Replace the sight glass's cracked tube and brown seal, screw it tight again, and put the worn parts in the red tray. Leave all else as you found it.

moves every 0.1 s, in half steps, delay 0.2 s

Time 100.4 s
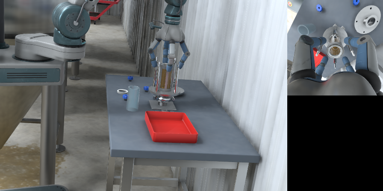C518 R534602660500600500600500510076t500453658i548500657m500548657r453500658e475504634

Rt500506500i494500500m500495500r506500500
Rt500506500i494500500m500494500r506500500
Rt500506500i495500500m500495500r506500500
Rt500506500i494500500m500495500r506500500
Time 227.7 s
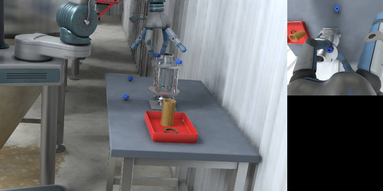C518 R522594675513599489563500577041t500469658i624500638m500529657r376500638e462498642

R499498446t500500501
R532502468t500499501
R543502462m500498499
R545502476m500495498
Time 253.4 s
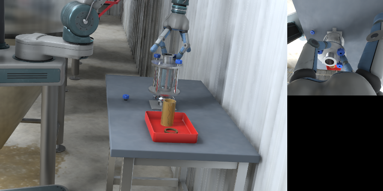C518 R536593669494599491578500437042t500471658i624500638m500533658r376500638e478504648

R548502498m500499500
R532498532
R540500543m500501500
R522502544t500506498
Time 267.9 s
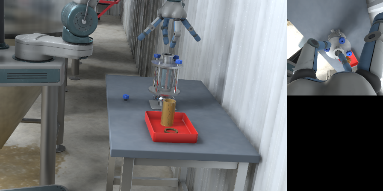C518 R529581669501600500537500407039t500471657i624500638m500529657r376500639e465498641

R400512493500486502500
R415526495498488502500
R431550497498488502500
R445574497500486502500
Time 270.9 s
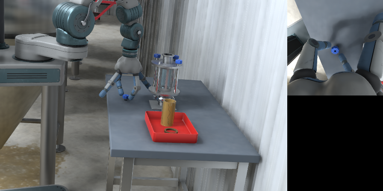C518 R496639667500600500567500426039t500471657i624500638m500529657r376500638e475508649

hold
Rt500505500m500496500
hold
Rt500505500m500496500
Rt500505500m500496500
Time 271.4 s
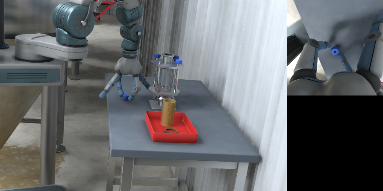C518 R496640667500600500567500426033t500474657i624500638m500527657r376500638e475508649

Rt500505500m500496500
Rt500505500m500496500
Rt500505500m500496500
Rt500501500m500499500
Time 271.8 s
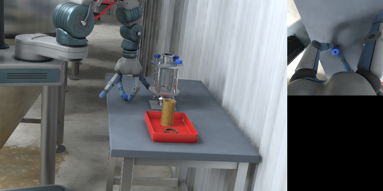C518 R496640667500600500567500426024t500480658i624500638m500523657r376500638e475508649

Rt500504498i499500501m500493497r501500501
Rt500507496i496500504m500487494r504500504
Rt500509495i493500506m500484492r507500506
Ri493500506r507500506
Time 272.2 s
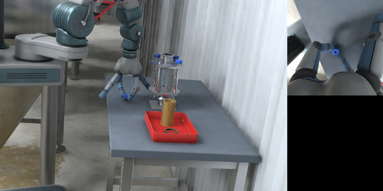C518 R496640667500600500567500426021t500482657i623500639m500522657r377500640e475508649

R500494500t500509496i493500505r507500505
R500482500i493500505r507500505
R500466498i493500505r507500505
R500448500i493500505r507500505
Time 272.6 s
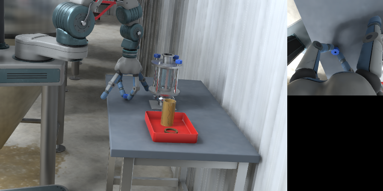C518 R496638667500600500567500426020t500482657i614500647m500521657r386500647e474507648

R500432500i493500505r507500505
R502416500
R506404497i498500501r502500501
R507396495500496502500i502500499m500485493r498500498
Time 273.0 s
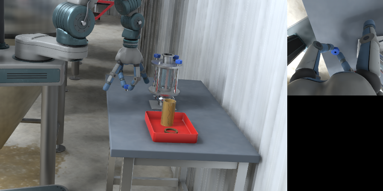C518 R497625667501600500567500426020t500482657i606500652m500521657r394500652e464500640

R511394492498490502500
R515396492498482500500i500500499r502500501
R523398489498478500500i501500499r506500503
R528400484500478500500i499500500
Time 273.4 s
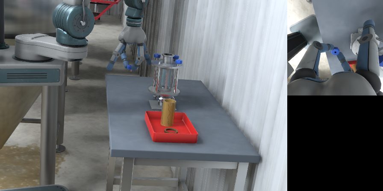C518 R499603666501600500572500430020t500482657i607500651m500521657r393500651e452496629

R539406477500478502500i495500503r505500502
R551418471498478502500r505500502
R562442466498478500500
R569470461498480500500e534504500
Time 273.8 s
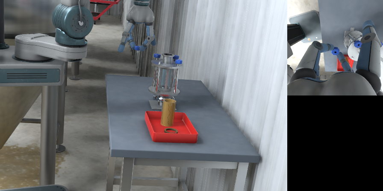C518 R506583661500600500582500443020t500482657i603500653m500521657r400500655e448496624

R569498459500482500500
R565520461500482500500
R555532471500484498500
R538534479500488498500
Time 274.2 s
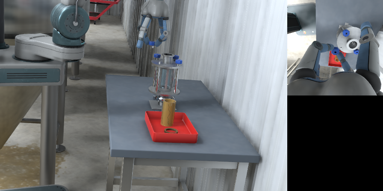C518 R520581653500600500589500455020t500482657i602500654m500521657r402500655e456497625

R521532487500492498500
R509530495
R502524500
hold
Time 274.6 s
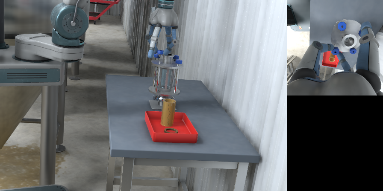C518 R526588650500600500592500461020t500482657i602500654m500521657r402500655e462499626

hold
hold
hold
hold
hold
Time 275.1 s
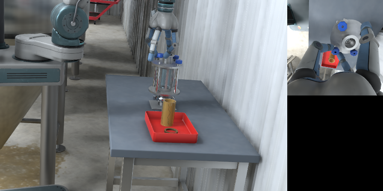C518 R525590650501600500592500461020t500482657i602500654m500521657r402500655e462499626

R498502500
R498504502
R498506502
R500508502
R500508500
R500506500
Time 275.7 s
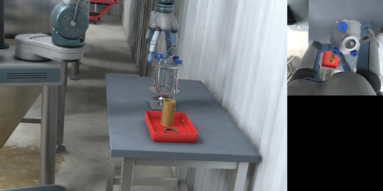C518 R525591650501600500592499461020t500482657i602500654m500521657r402500655e462499626

R500506500
R500508500
R500508500
R500508500
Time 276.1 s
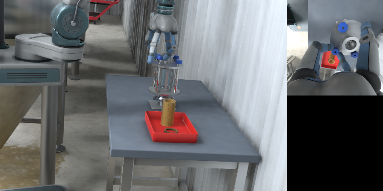C518 R525592650501600500592500461020t500482657i602500654m500521657r402500655e463499626

R500506500
hold
hold
Rt500507497m500488495
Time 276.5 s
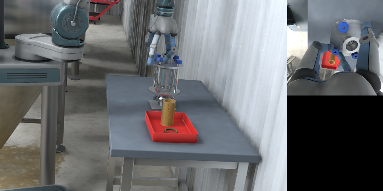C518 R525594650501600500592499461021t500482657i602500654m500522657r402500655e463499626

Rt500502499m500496498
Rt500499500m500501500
Rt500497500m500503500
Rt500495500m500505500
Rt500490500i511500493m500509500r488500494
Ri513500492m500506500r482500489
Rt500495500i513500491m500502500r485500491
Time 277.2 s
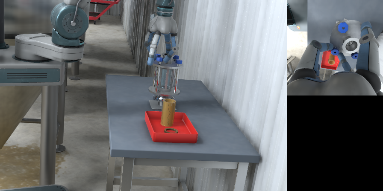C518 R525594650501600500592499461032t500476657i604500653m500527657r400500654e463499627

R498500498500502500500i511500492r487500490
R495498493506510497500r491500493
R492498483511520494500i506500495r493500494
R491498475513526494500i505500495r496500497
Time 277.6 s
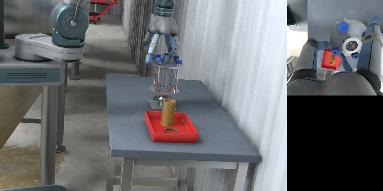C518 R525594650501600501591499458040t500471657i619500643m500529657r382500642e462499626

R492498473513526492500r497500498
R504498469513526492500
R516500470513524492500r498500499
R524500497509516495500
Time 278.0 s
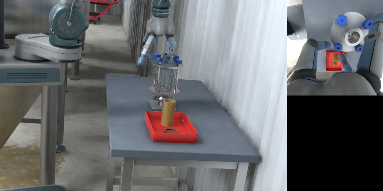C518 R524593645508599510582499442040t500471657i623500639m500529657r377500639e457498620

R526500529
R532500542
R538500543
R500502546t500506499
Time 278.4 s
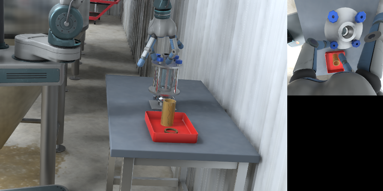C518 R529593647510599513578500437045t500466659i624500639m500529657r376500638e460498621

R452500551t500505499
R441498524t500501500
R459500481
R466502458t500499500
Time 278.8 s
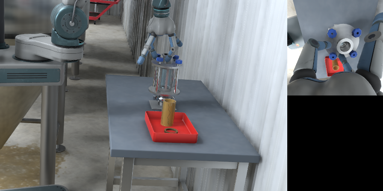C518 R524593656512598513577499437041t500471657i624500638m500531658r376500638e456497623

R464502454
R502500453m500491498
R548500449m500492498
R557502476m500498499
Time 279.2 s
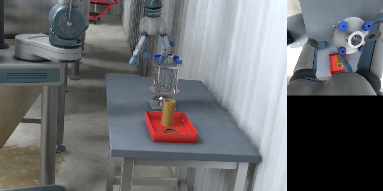C518 R520593647511598513577500437041t500470657i624500638m500531658r376500638e452497619

R541502517
R532500542m500501500e535510518
R536500544
R500500546t500506499
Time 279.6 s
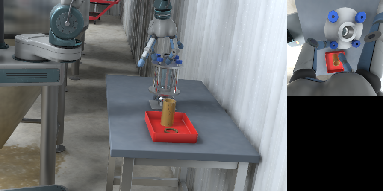C518 R528593647510599513578501437044t500466659i624500638m500529657r376500638e460498621

R452500551t500506499
R441498524t500502500
R459498483t500499500
R466502458
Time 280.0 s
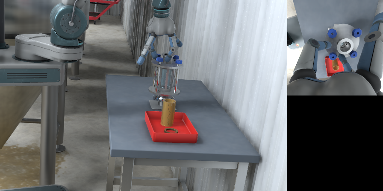C518 R524593656512598513577499437040t500472658i624500638m500532658r376500638e457497623

R464502454
R502500453m500490498
R550500449
R558502478m500498500
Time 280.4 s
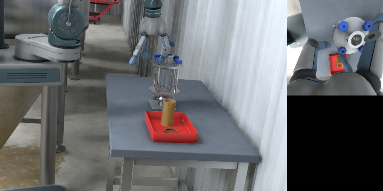C518 R520593647511598513577499437041t500470658i624500638m500531658r376500638e452497618

R539502517m500501500
R532498540
R536500544t500504499
R500502548t500506498
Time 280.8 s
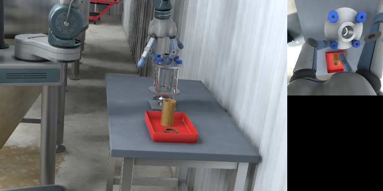C518 R528593647510599513578501437044t500465659i624500638m500529657r376500638e460498621

R452500551t500506498
R443498524t500501500
R459498481
R466502458
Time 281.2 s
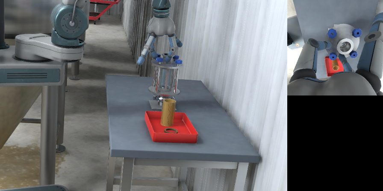C518 R524593656512598513577499437041t500472657i624500638m500532658r376500638e457497623

R462502457t500499500m500493498
R502500453m500491498
R550500449m500492498
R557502476m500498499e544512498
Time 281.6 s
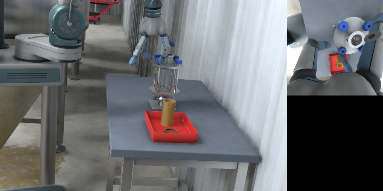C518 R520593647511598513577499437041t500470657i624500638m500530658r376500638e452497619

R539502519m500501500
R532498540
R536500544t500503499
R500502548t500506498
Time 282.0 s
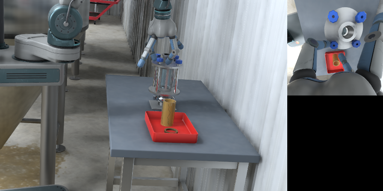C518 R528593647510599513578501437044t500465659i624500638m500529657r376500638e460499620

R452500551t500506499
R442496522t500501500
R459498483
R466502458
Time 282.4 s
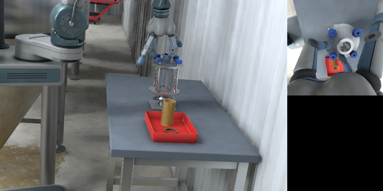C518 R524593656512598513577499437041t500472657i624500638m500532658r376500638e457497623

R464502456m500493498
R502500453m500490497
R548500449m500492498
R558502478m500498500
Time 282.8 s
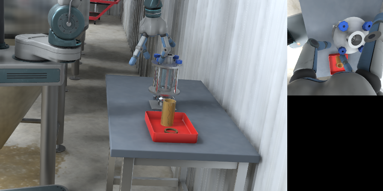C518 R520593647511598513577499437040t500471657i624500638m500530657r376500638e452497618

R541502517m500501500
R534500540
R536500544m500501500
R500502548t500506499
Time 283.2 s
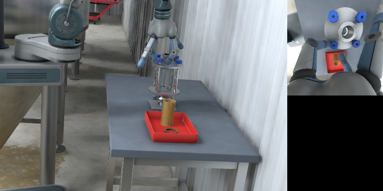C518 R528594647510599513578501437044t500465659i624500638m500529657r376500638e460498621

R452500551t500506499
R443498524t500501500
R459498481
R466502458
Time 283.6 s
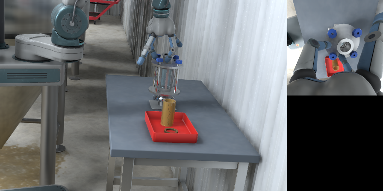C518 R524594656512598513577499437041t500472657i624500638m500531658r376500638e457497623

R462502455t500499500
R502500453m500491498e499504478
R548500449m500492498e534510485
R558502478m500498500
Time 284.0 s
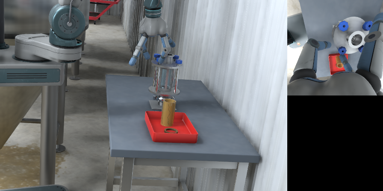C518 R520593647511598513577499437041t500471658i624500638m500531658r376500638e452497618

R541502519m500501500
R532500542
R536500544
R500502546t500506498
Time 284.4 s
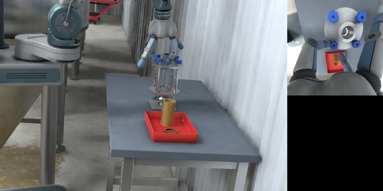C518 R528594647510599513578501437044t500466659i624500638m500529657r376500638e460499620

R452498551t500506498
R440496522t500501500
R459500481
R466504458
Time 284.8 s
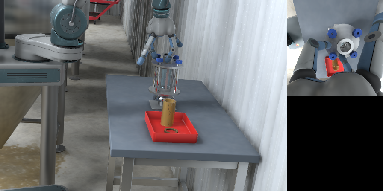C518 R524593656512598513577499437041t500472657i624500638m500532658r376500638e457497623

R464502456m500493498
R502500453m500490498
R547500445m500491498
R547502459m500498500
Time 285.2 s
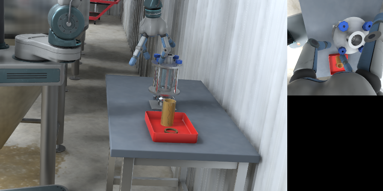C518 R520594647511598513577499437040t500471658i624500638m500530658r376500638e452497618

R520502483m500501500
hold
hold
Rm500501500
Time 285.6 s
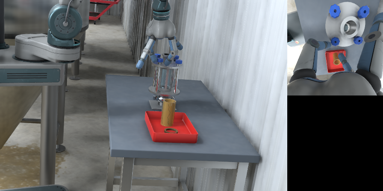C518 R526594642511599513577500437038t500471658i624500638m500528657r376500638e456498618

hold
hold
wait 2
R509498519
R519498538
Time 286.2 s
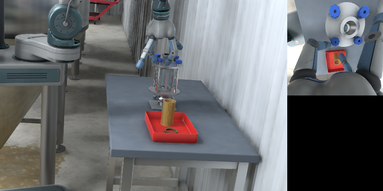C518 R526594642511599513577500437039t500471658i624500638m500529657r376500638e456498618

R532500544
R538500543500500498500
R498502547
R452500549t500504498
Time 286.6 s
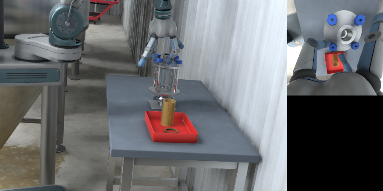C518 R530594649510599513578500437044t500467659i624500638m500529657r376500638e462499622

R442498522t500501499
R461500481
R466504458t500499501
R462502455m500493499e470498468
